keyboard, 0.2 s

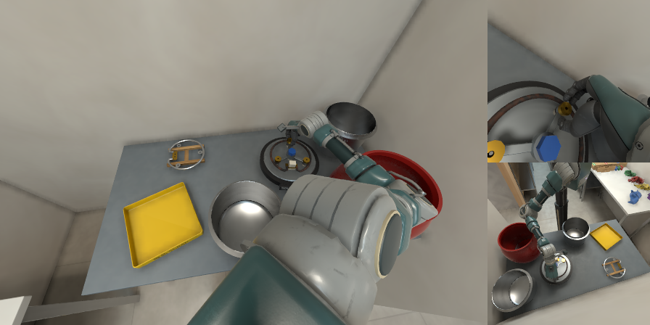R 213 628 546, 0 100 0, -6 0 100, 33, tips 15 23 124, 24 70 125, 6 71 125, -10 41 66, -21 39 60. Base. Head -48 56. Camera 732, 0 83 56, 100 0 0

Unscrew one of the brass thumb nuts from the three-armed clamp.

> a1 r1 e19 x8 thumb 0 1 0 index 0 -2 0 middle 0 -1 1
